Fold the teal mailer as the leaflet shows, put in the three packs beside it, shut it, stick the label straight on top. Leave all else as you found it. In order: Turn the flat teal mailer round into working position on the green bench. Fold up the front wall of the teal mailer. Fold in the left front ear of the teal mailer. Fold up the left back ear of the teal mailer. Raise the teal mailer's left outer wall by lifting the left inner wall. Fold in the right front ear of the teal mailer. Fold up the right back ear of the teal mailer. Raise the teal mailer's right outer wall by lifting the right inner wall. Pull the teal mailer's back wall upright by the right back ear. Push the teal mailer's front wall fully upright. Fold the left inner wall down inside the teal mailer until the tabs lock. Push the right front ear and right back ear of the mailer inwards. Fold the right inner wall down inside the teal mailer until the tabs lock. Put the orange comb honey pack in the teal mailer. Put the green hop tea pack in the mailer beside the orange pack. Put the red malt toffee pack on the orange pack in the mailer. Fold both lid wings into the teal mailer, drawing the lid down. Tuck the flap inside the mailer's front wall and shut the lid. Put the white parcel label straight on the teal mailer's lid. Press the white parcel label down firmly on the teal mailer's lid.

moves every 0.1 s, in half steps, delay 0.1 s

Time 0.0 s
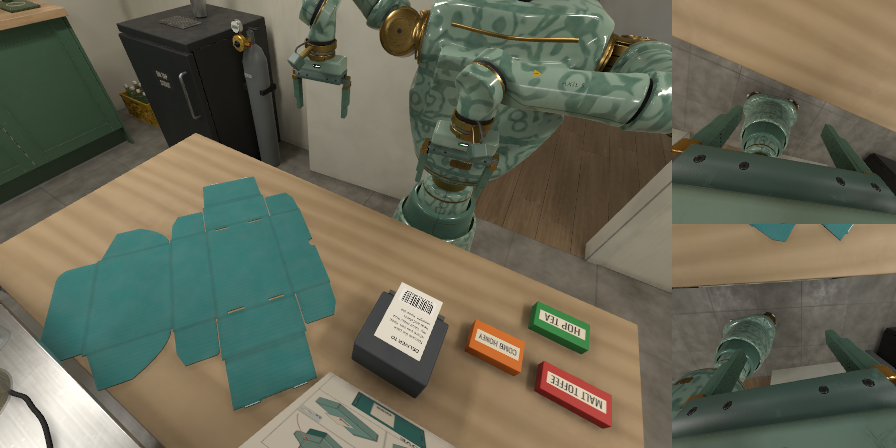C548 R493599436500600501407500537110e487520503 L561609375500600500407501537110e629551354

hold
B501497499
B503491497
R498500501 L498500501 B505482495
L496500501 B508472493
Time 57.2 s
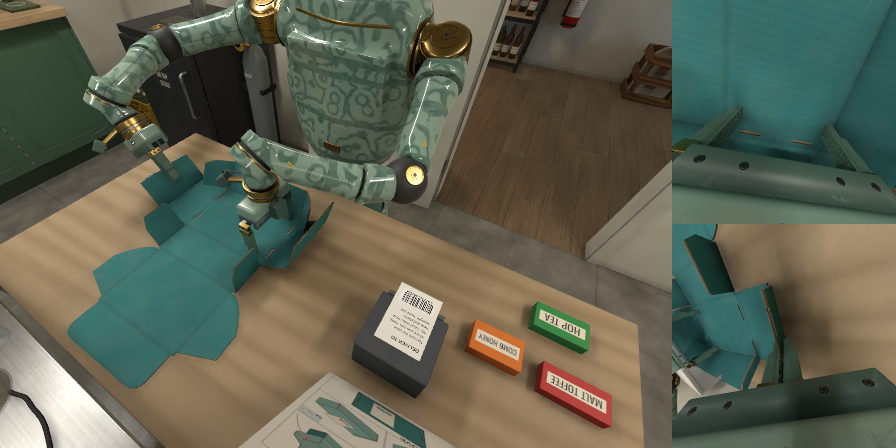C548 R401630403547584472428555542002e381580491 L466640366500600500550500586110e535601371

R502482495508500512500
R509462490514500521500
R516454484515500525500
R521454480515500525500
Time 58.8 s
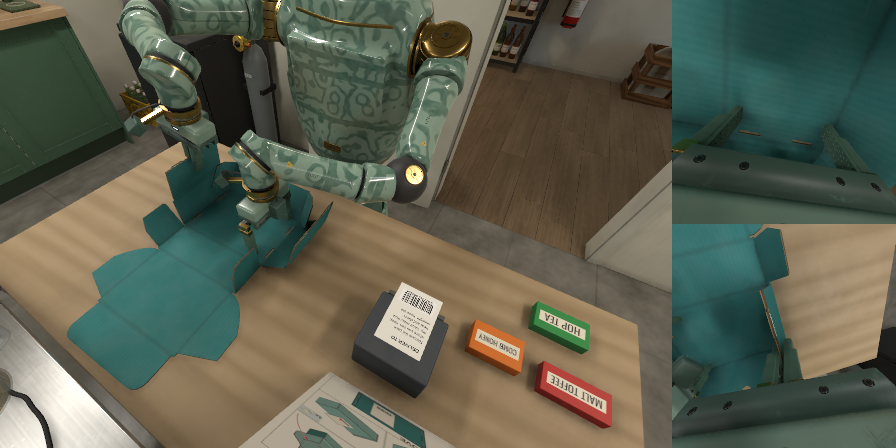C548 R427609389486598510415482550002e398552447 L466640366500600500550501587110e535601371

hold
hold
R499502496500500500500
hold
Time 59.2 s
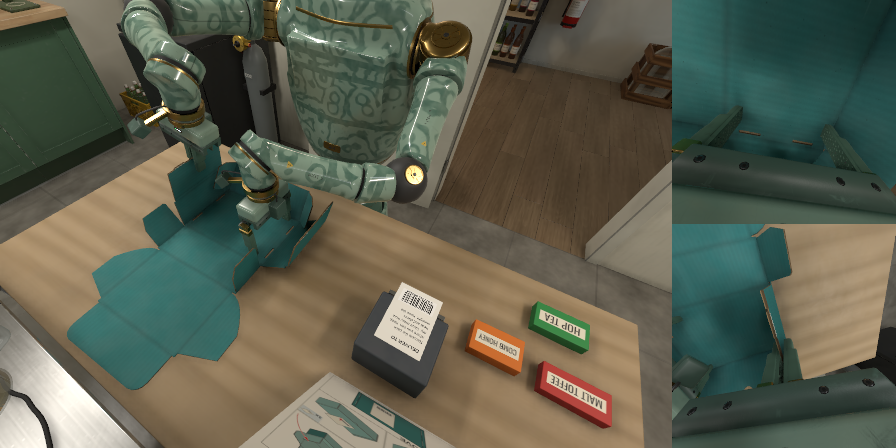C548 R427609388485598511415481549002e400552445 L466640366500600500549501587110e535601371

hold
hold
R499502496500500500500
hold
hold
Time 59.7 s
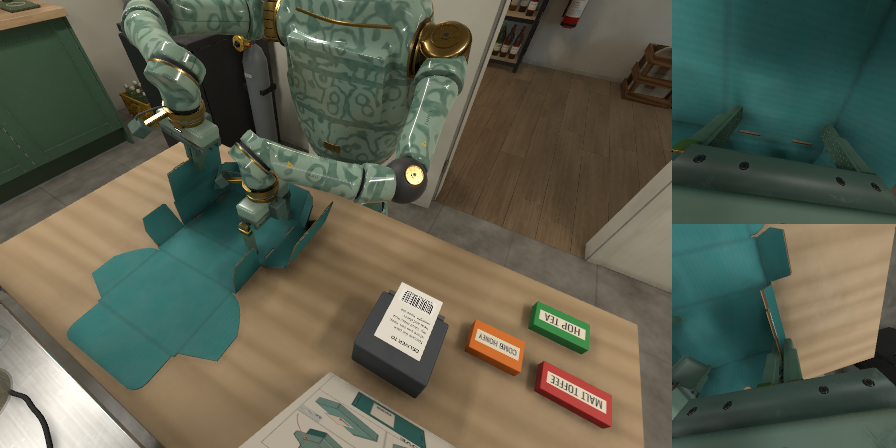C548 R427609389484598511415480549002e400551445 L466640366500600500549500587110e535601371

hold
R501502496499500498540
R501502496499500498540
R499502498500500500527
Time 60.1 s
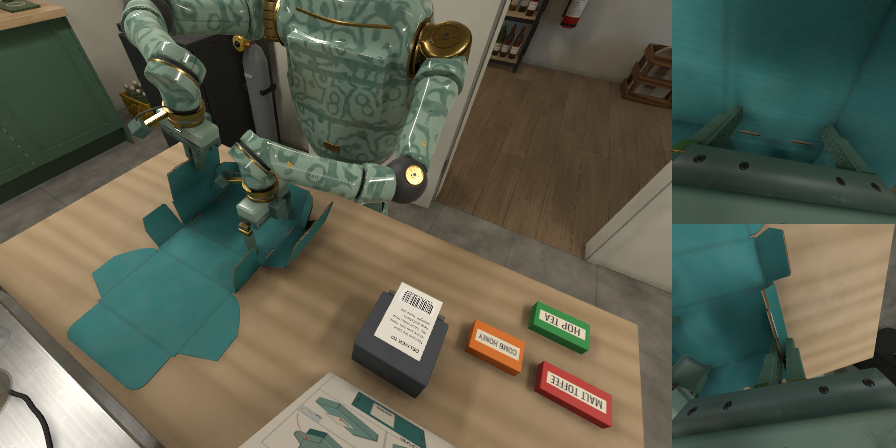C548 R427609388484598511415480548023e400551445 L466640366500600500549500587110e535601371

hold
hold
hold
hold
R481504481494502494500
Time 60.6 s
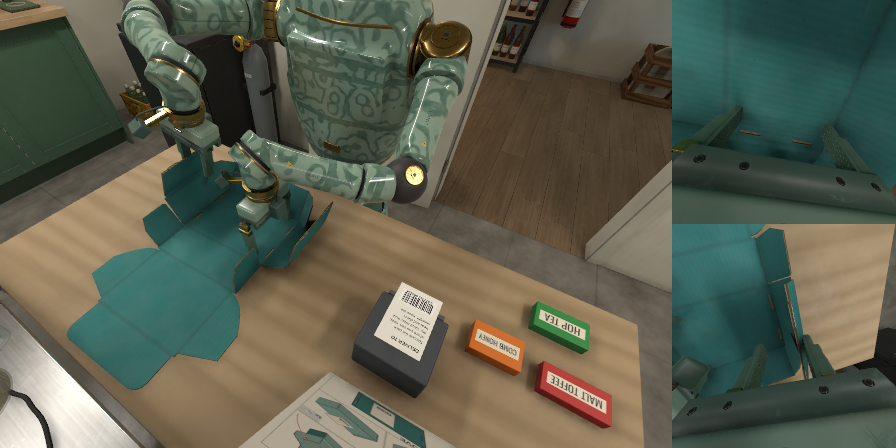C548 R427609388484598511415480548050e400551445 L466640366500600500549500587110e535601371

R453506457489502487500
R434510444490500484500
R429514442492500484500
R430524439490498484500
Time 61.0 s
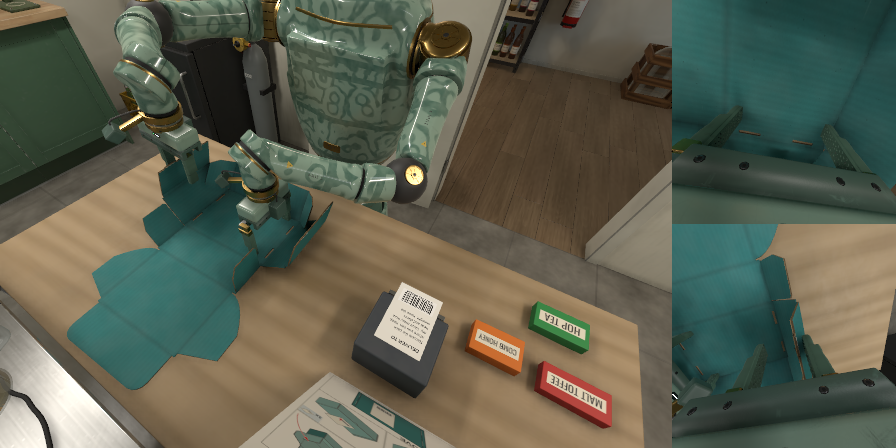C548 R419609381492600505414490550050e398556446 L466640366500600500549500587110e535601371

R430534438490498484500
R439552451491500486500
R455570467492500490500
R475572477
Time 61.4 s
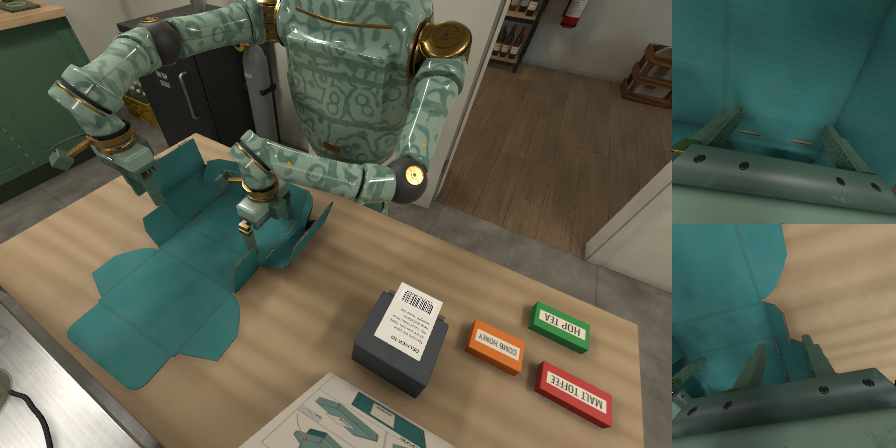C548 R404617369504600499413504550050e402565442 L466640366500600500549500587110e535601371

R499560479499498503500
R523538475503500508500
R540512469506500511500
R533498474
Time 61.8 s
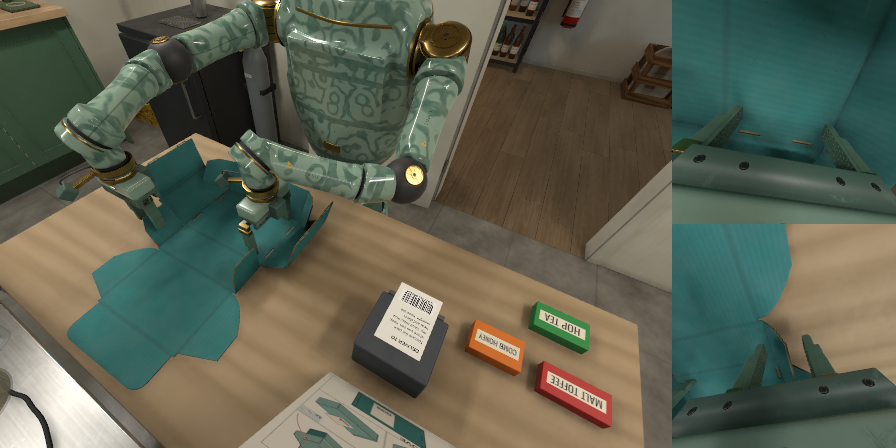C548 R403629364504600499413504549050e408572437 L466640366500600500549500587110e535601371

R514498487501500504500
hold
hold
R499502498500500500460
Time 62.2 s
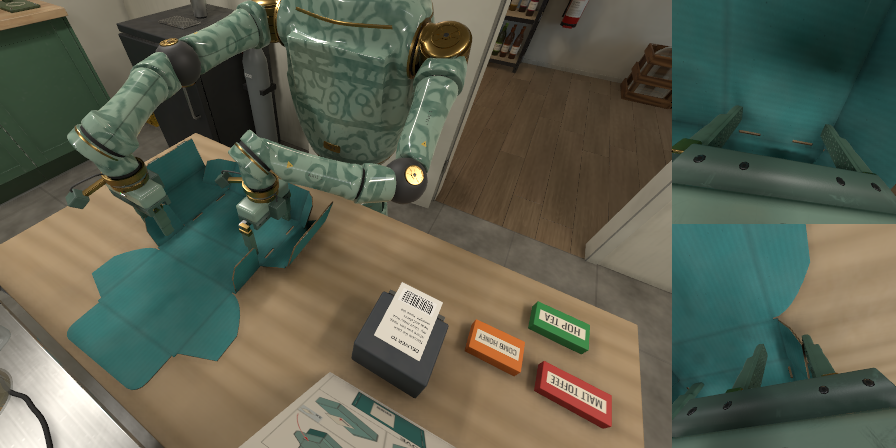C548 R408629361500600501413500549050e413571433 L466640366500600500549500587110e535601371

R499502498500500500460
R499502498500500500460
R499502496500500500486
hold
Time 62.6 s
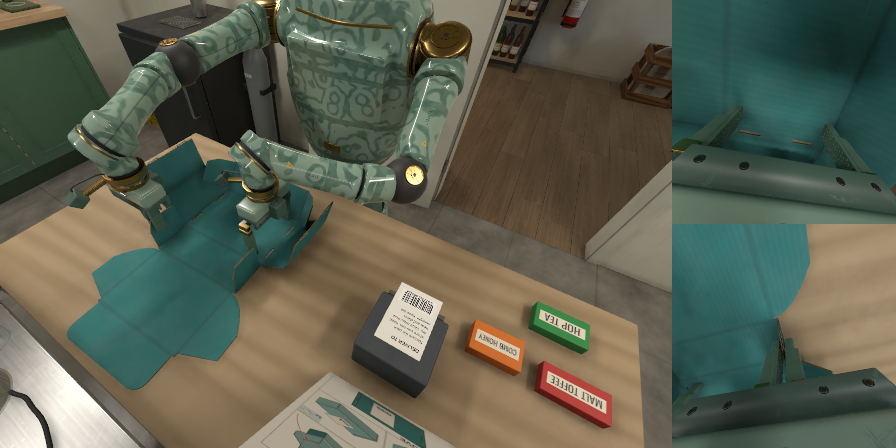C548 R408629361500600500413500549003e413571433 L466640366500600500550500587110e535601371

hold
hold
hold
R501492508499500503506
R508482518
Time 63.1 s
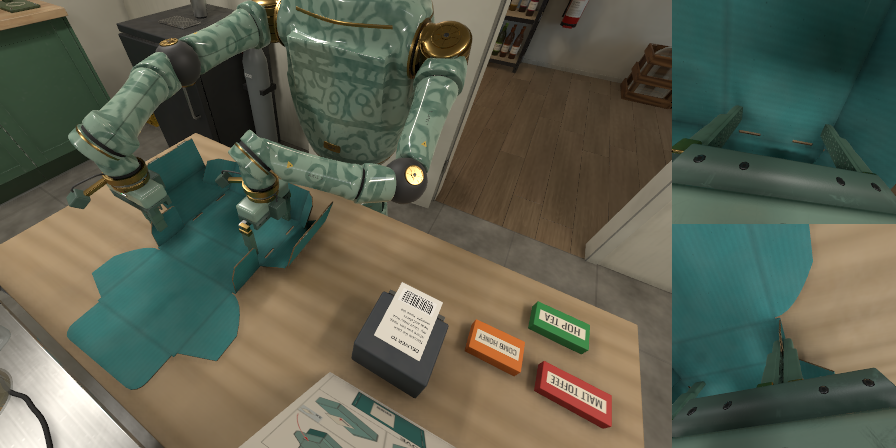C548 R408628361500600500413500549002e413571433 L466640366500600500550500587110e535601371

R514478527499500503500
R517480530
R519486531500498500500
R522490533499498498506
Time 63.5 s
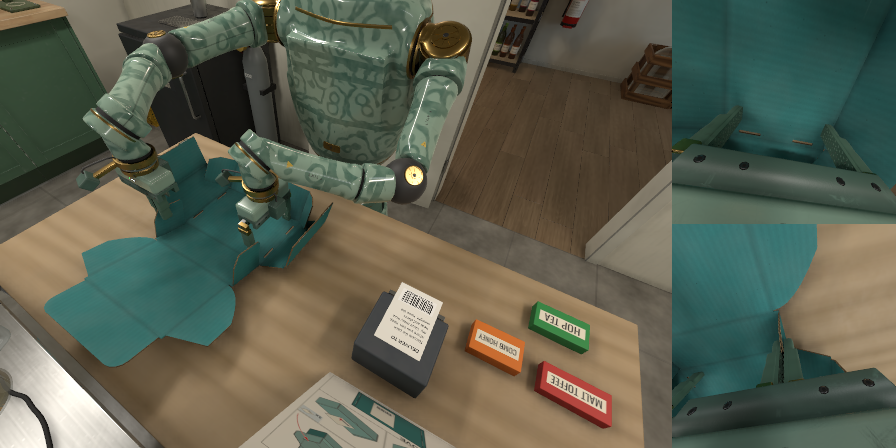C548 R411624367497600497414499550003e404569440 L466640366499600500552500586110e535601371

R523496535
R524500534502498499500
R524508534502498499500
R524514532499498498500
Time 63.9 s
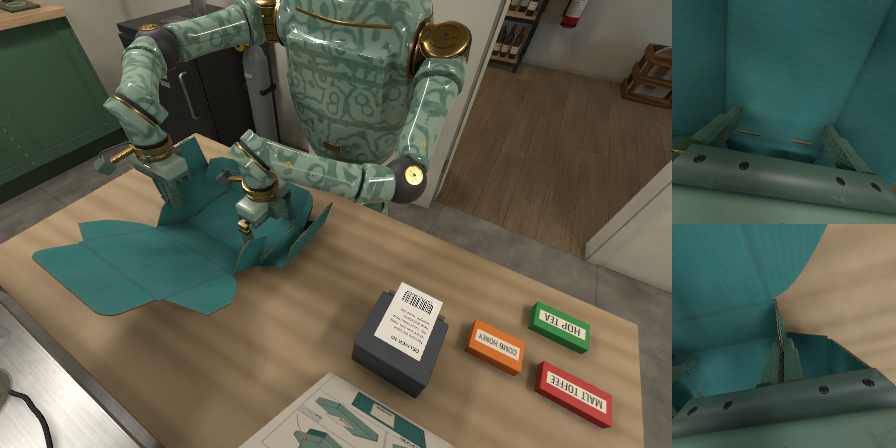C548 R415623374496600494414499550004e398568446 L466640366500600500552500585110e535601371

R522520533
R522526533502498499500
R521530529502498499500
R517532526502498499500
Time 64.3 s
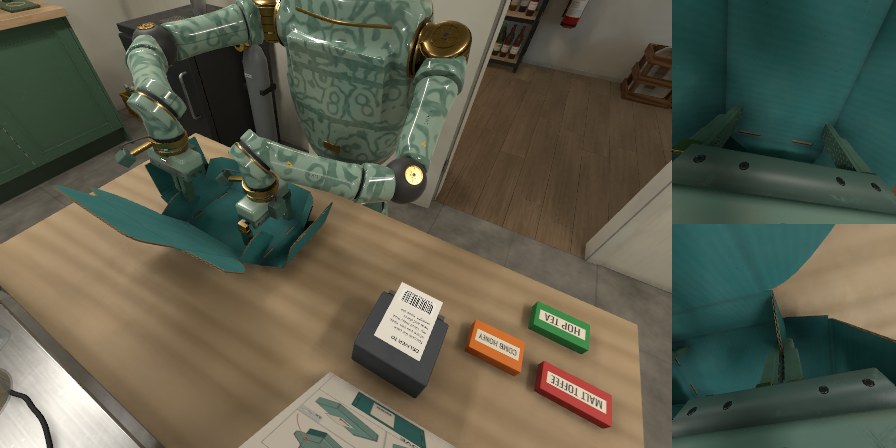C548 R419626381495600492414500550004e394569452 L466640366500600500552500585110e535601371

R512526515
hold
hold
hold
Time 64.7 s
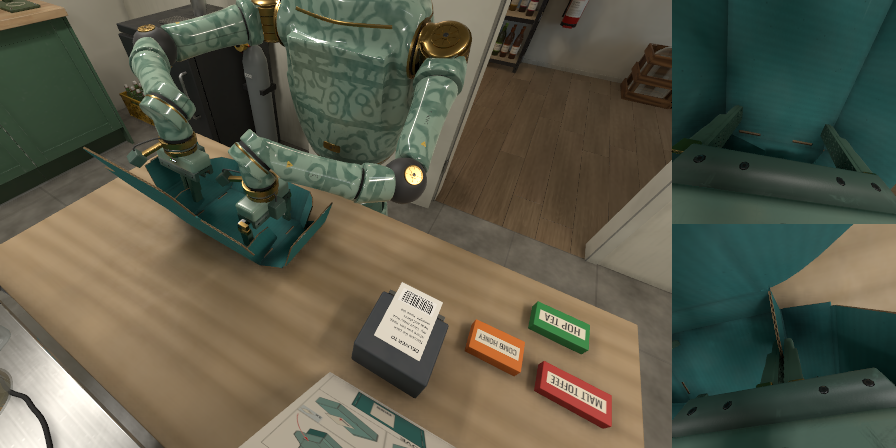C548 R421628384496600491414501550003e392571454 L466640366500600500552500585110e535601371

R502510499504498501490
R502510499503498501500
R503512501495496504500
R503516503486496509500
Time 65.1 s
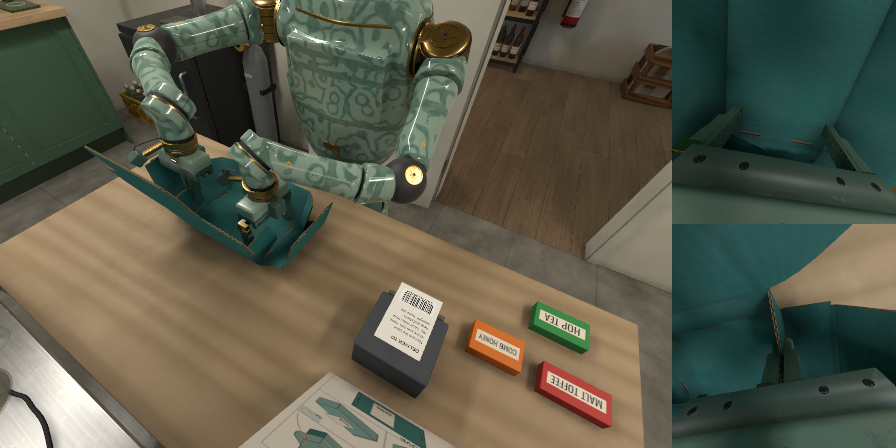C548 R421628384495599490414501551003e392571454 L466640366500600500552500585110e535601371

R505518502483498512500
R505518502486498513500
R503518503486498513500
R503518503485498512500
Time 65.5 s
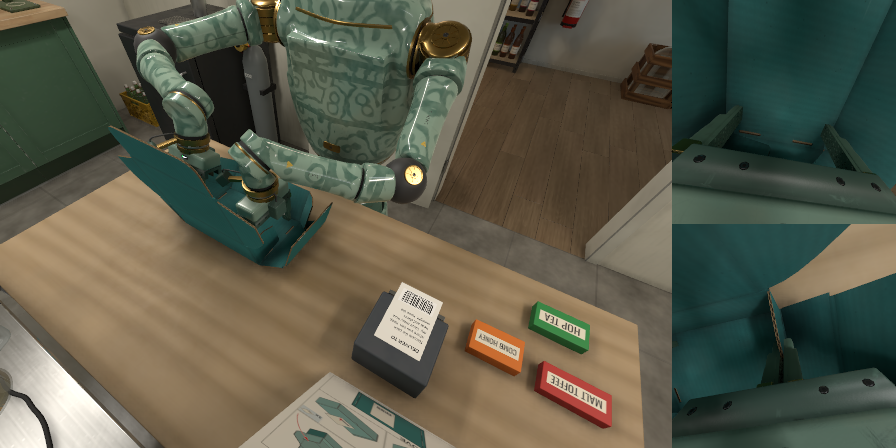C548 R422630385486596475414501551003e390573459 L466640366500600500552500585110e535601371

R503520503494498508500
R503522501
hold
R500518500507498502500
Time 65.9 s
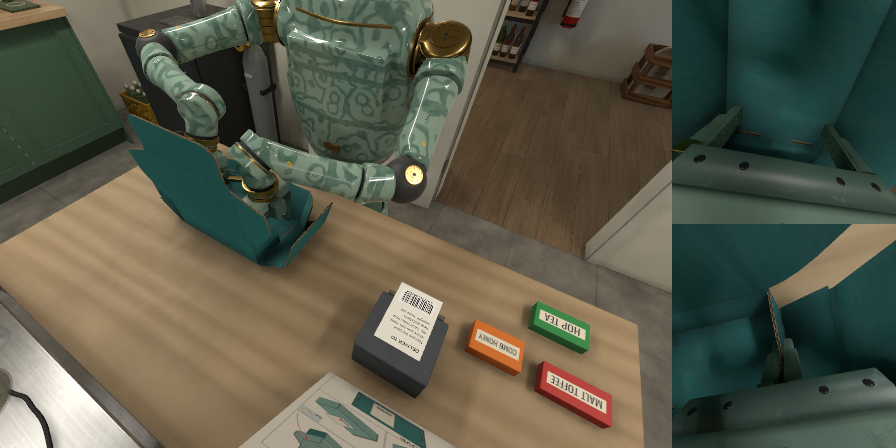C548 R422632386482593468414501551003e389575461 L466640366500600500552500586110e535601371

hold
hold
R499516498510500499500 L503480497
L504436499
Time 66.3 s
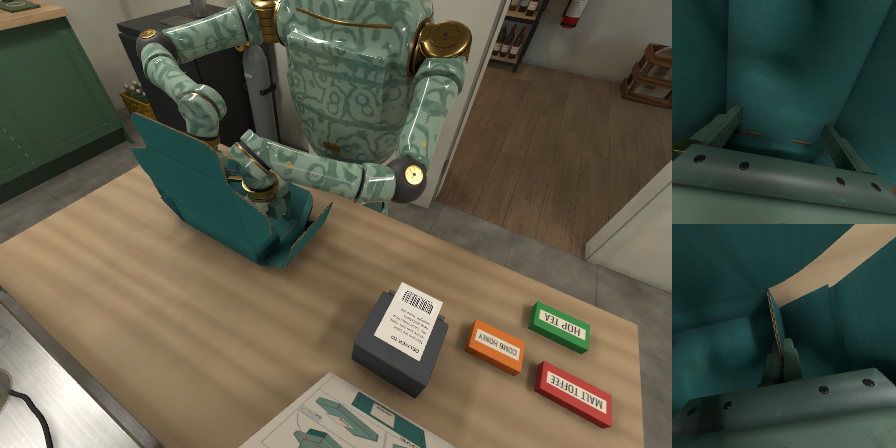C548 R422632386482593468414500551003e388575461 L466639366500600500552500586110e535601371

R499514498510498499500 L507402502499498504500
R499514503510498499500 L513394508498496507500
L518396509499494509500e524434471
R500514500509500501500 L524402509499494511500e529442475
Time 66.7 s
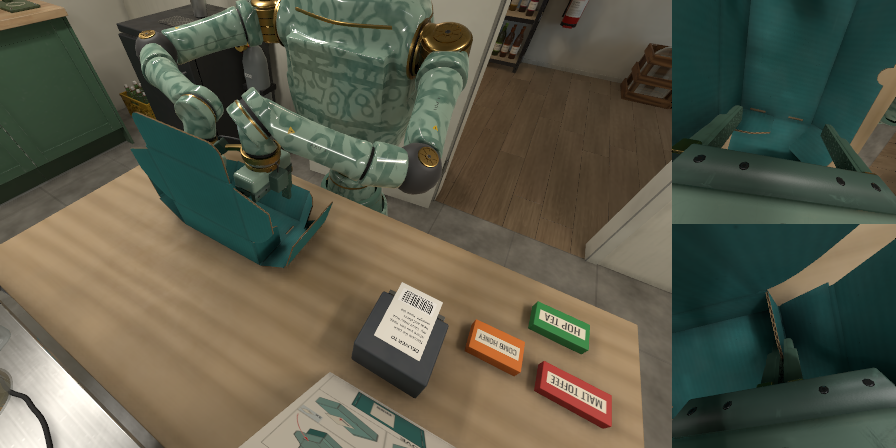C548 R422633386483594470414501550003e389575461 L468619367496600498550503587110e537588364

L539420503498496511500
L556444497498496511500
L576472488499494511500
L593492481500494513500
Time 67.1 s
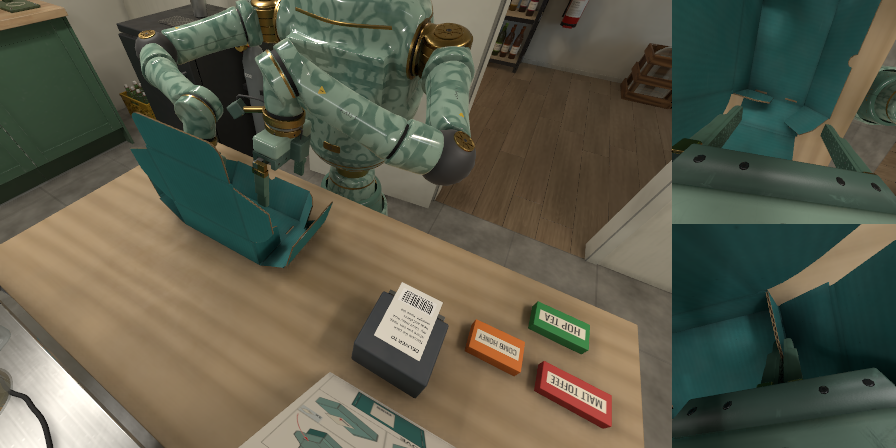C548 R422633386483594471414500551003e389575460 L478604367487599496546510588110e547578359

L602504477498494511500e616528506
L600506478498494511500
L592512479498496513500
L580520481500496517500
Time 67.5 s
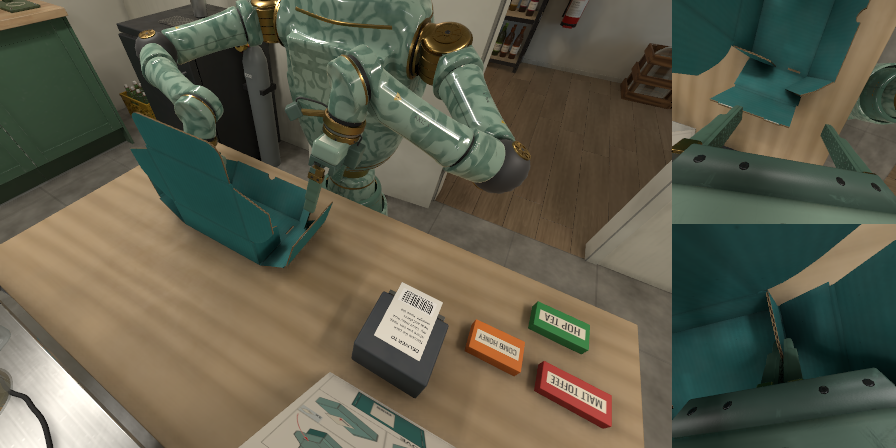C548 R422633386483594471414500551003e389575460 L499604363477597494541515590110e572583360

L562536483502496525500
L540552488504496530500e586578572
L520564495507496532500
L502570506512496528500
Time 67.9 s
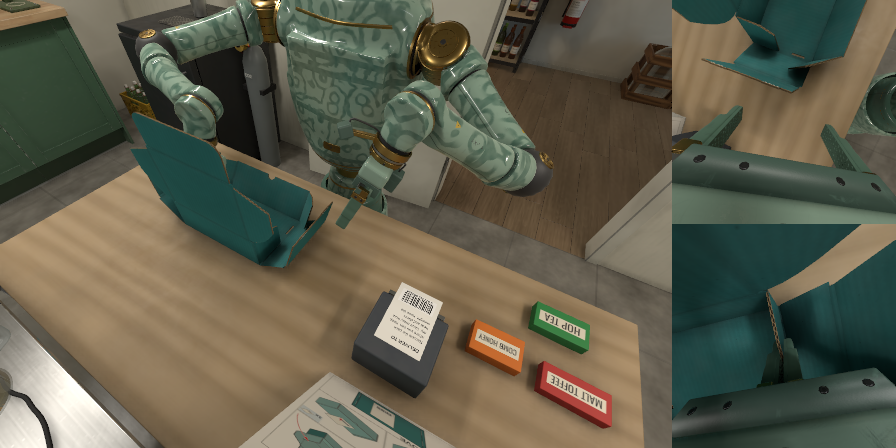C548 R422633386483594471414500551003e389575460 L510613360458591495535521591110e594595371

L481576519516494522500
L464572531519492517500
L453546535515488507500e468554524
L447518535508486499500
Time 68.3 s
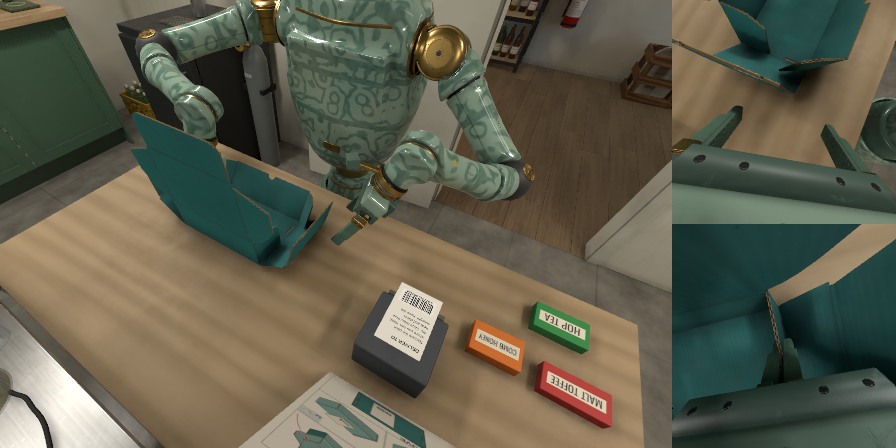C548 R422633386483594471414500551003e389575460 L505628365445583503527515595110e599611385

L450502534500484494500
L458496531495480491500
L466492529488476489500
L469488526482476489500
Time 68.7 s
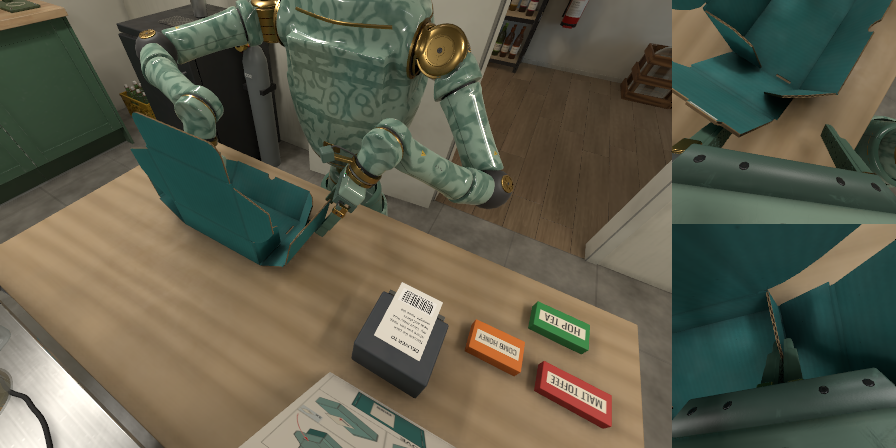C548 R422633386483594471414500551003e389575460 L495628372449586494514516598110e588615382

R499518503502498506500 L468488524480476490500e433504477
R499522503499498509500 L469488519479478495500e428506482
R499522503499498509500 L468486511480484498500e438502486
R501524502498500511500 L468484500485490499500e445498487
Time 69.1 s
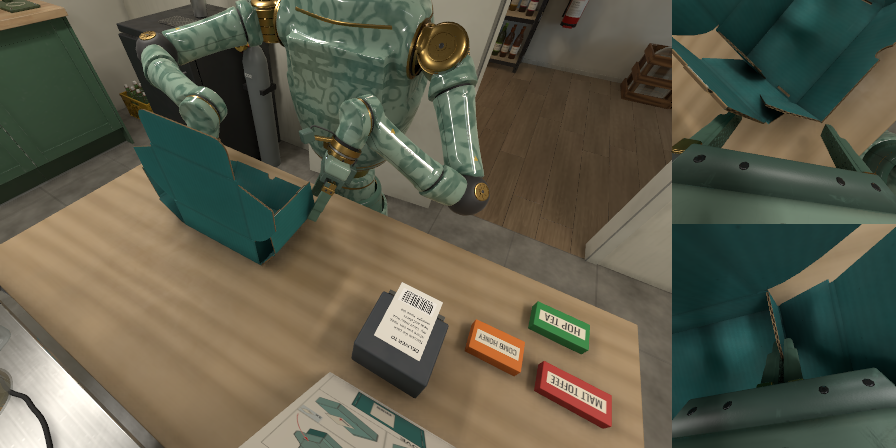C548 R422633386481593468414500551003e389576461 L489625377456585470497532595110e574615377

L471484485493498492500
R501524502 L476484472501504485500
L478486467503508484500
L478488467500508487500
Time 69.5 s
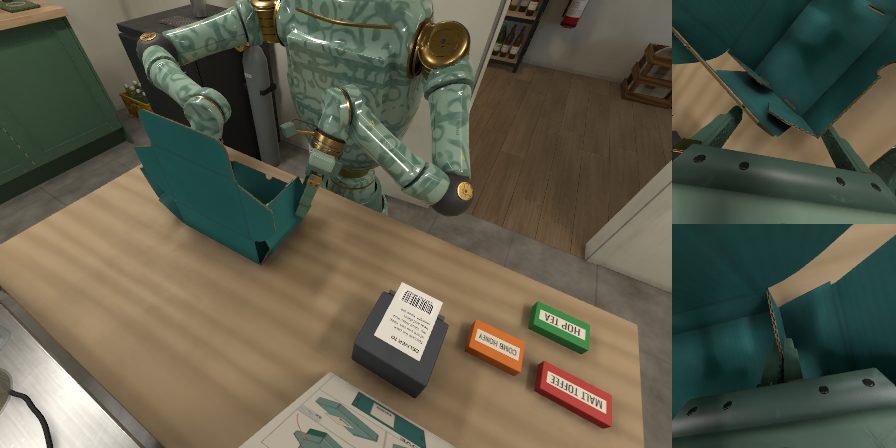C548 R422633386478591465414499551003e389576461 L483622373462586466499536593110e563612373

L476488466499508490500
L477490470499508490500
L486494479
hold
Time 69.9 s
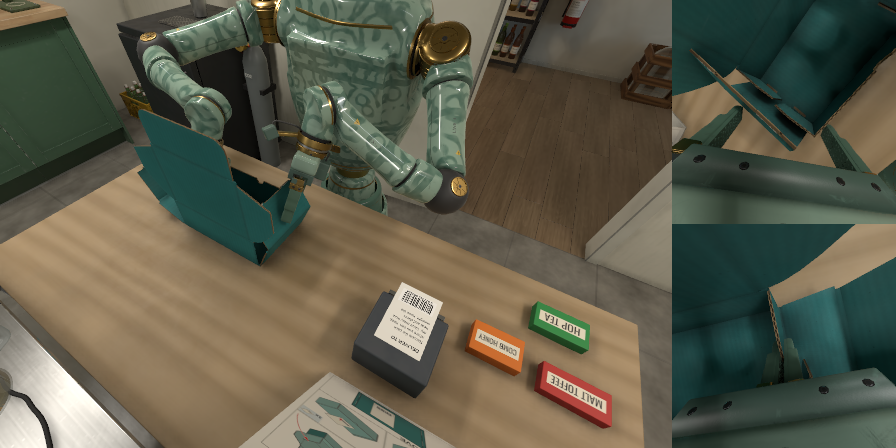C548 R422633386478591465414499551003e389576461 L479619367468589467507537593110e557606369

L499500496501500502500
hold
hold
R499524503 L489498498498508488500
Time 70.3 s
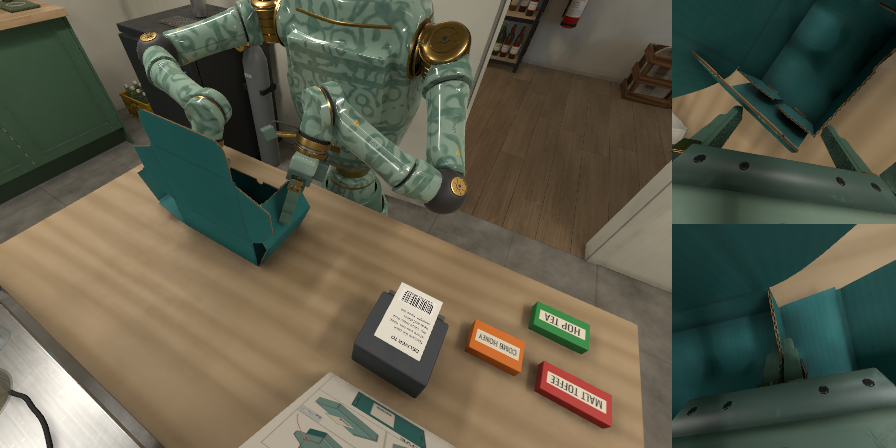C548 R422633386478591465414499551003e389576461 L478619367468589468508536593110e557606369

L480494498494516477500
R497524503 L475494500492520475500e459448478
L473496501493522479500e464450481
L472498503495526485500e469466490
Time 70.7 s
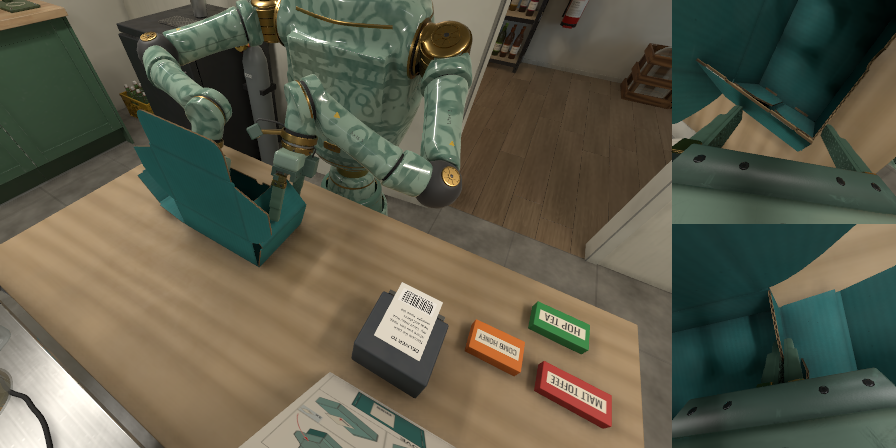C548 R422633386478591465414499551003e389576461 L475618367478592467525538589110e550598365

L469502509500528487500e470484500
L468506511506526487500
L466512512514522485500
L464516512522514484500
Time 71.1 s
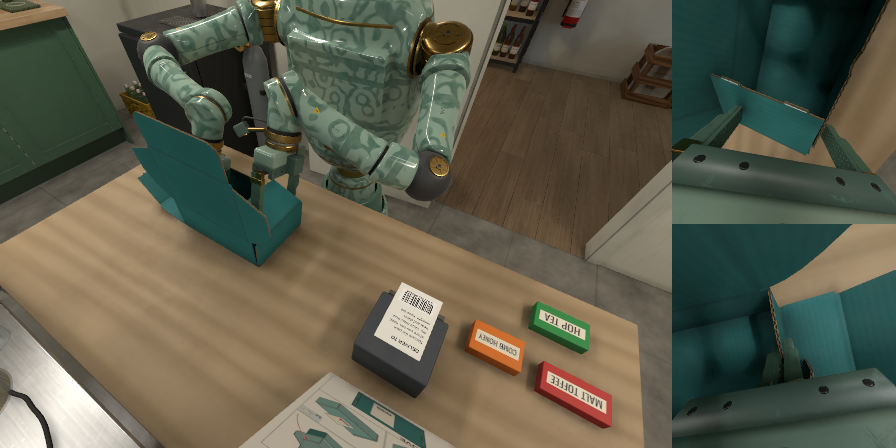C548 R422633386478591465414499551003e389576461 L469619369483595472546533582110e543593364

L463520515526504485500
L470524512531500485500
L482530508529500486500
L494538500521500488500
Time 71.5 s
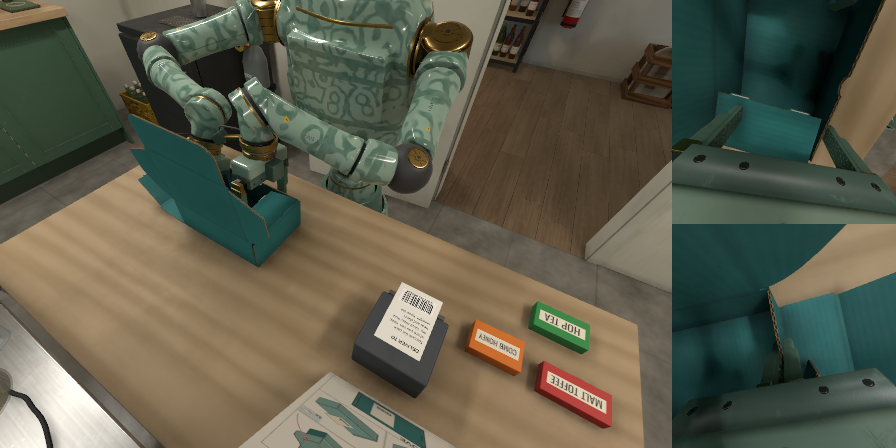C548 R422633386478591465414499551003e389576461 L463622371495600491552510585110e534590366

L506546494514500493500e502534512
L517548488
L522544484
L526532483
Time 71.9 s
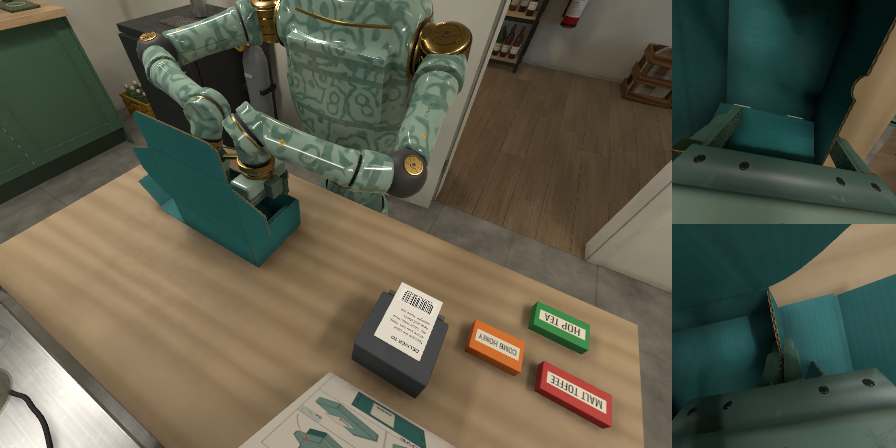C548 R422633386478591465414499551003e389576461 L465630370500600499552501585110e533594368

L528522482
L527518480
L529516479
R494524502 L529512479501496497500
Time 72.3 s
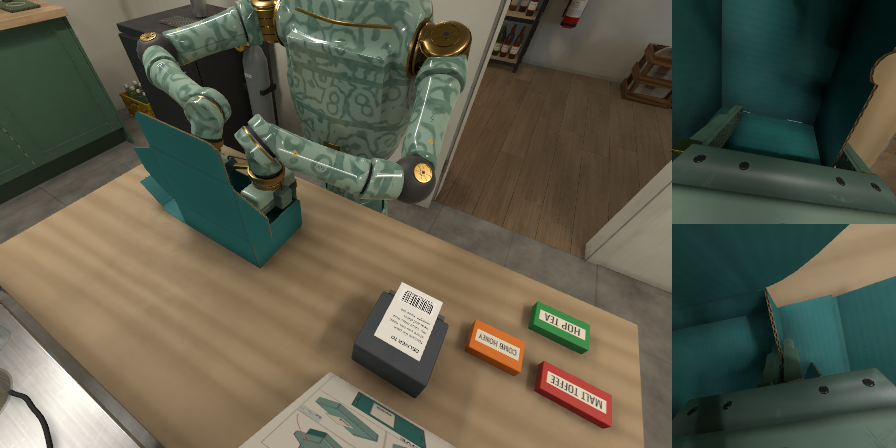C548 R423633386479591464413500550003e389577461 L469634368499600499554501584110e538598368

L527510480
hold
L511506490
L498502501
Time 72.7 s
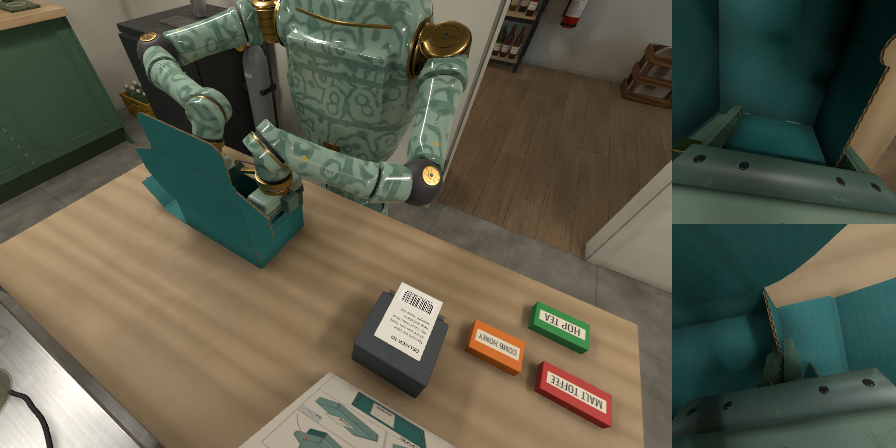C548 R423634386479591464413500549003e389577461 L472635366498600500555501584110e542599368

L487498511
L482496521
L482496527e480498505
L497496535e494500502
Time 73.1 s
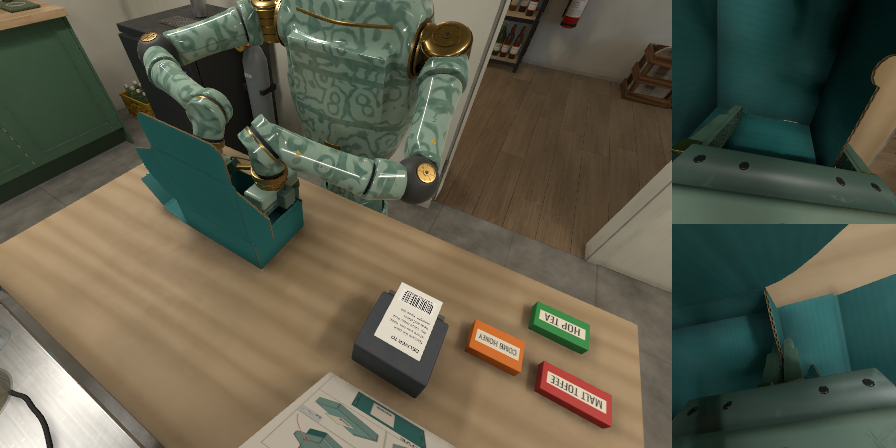C548 R423634385479591464413500550003e389577461 L470634369499600500553501585110e539598368

L511498538
L510500524
L503500508
hold
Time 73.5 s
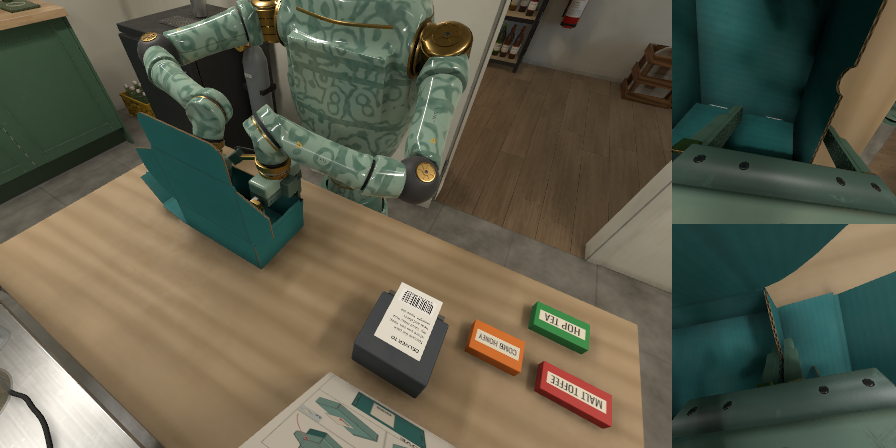C548 R423634385479591464413500550003e389577461 L471633376499600500552501585110e540598367

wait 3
L497502499
L496500499
hold
hold
